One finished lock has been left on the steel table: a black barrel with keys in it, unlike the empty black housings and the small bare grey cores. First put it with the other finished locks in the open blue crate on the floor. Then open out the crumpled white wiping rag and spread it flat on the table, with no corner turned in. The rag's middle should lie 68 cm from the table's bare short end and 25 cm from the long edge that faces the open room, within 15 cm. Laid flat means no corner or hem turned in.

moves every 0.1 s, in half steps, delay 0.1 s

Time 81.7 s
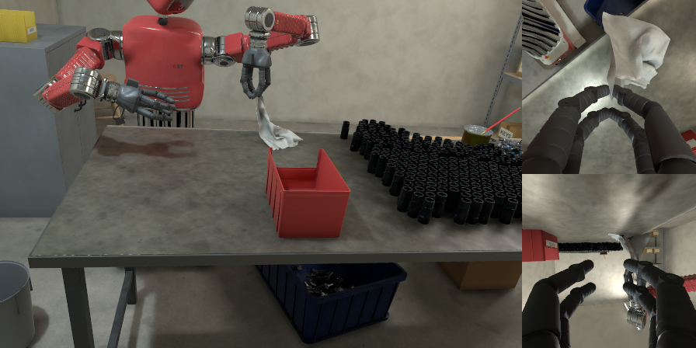C527 R439605549592531524475499597039t518472646i518528646m482528646r482472646e335614594 L502597592501600496587498451000t519507648i518494648m482496647r482505648e546554662

R505498504 L473404463495518499500
R523498514500498500500 L468410454495520499500
R544498530500496500500 L466414448493520497500
R560496541500494500500 L464422445493520497500e442464451
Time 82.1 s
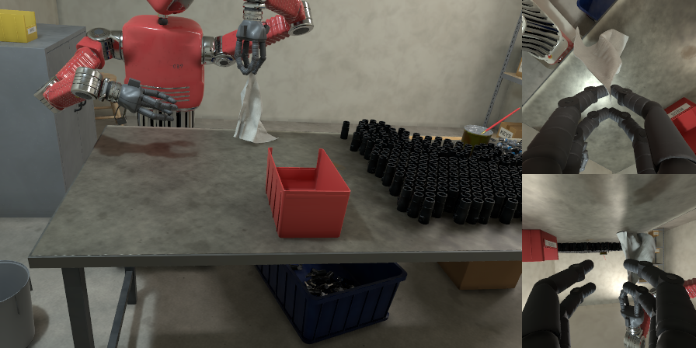C527 R443605551592531524475499597039t518472646i518528646m482528646r482472646e337615594 L495574582501600492578494438000t519507648i518494648m482496647r482505648e533540652

R567496546500494500500 L459426440492520498500e438468448
R556496539499496498500 L466442448493518497500e446474460
R538496528 L477456465493514497500e459482471
R521496515500498500500 L487476482e479492485
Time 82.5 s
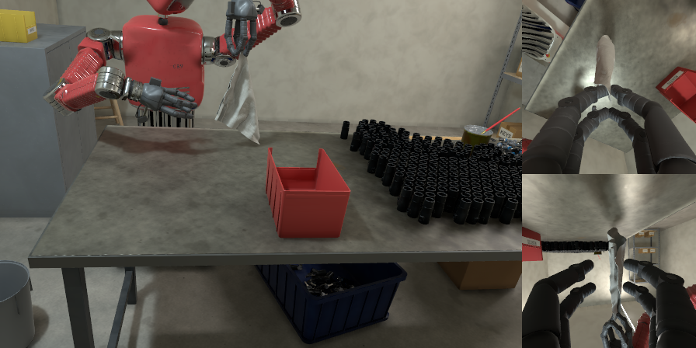C527 R455605560591531528471500596039t518472646i518528646m482528646r482472646e344616593 L487560570501599487568490428000t519507648i518494648m482496647r482505648e521534643

hold
hold
R499498503
hold
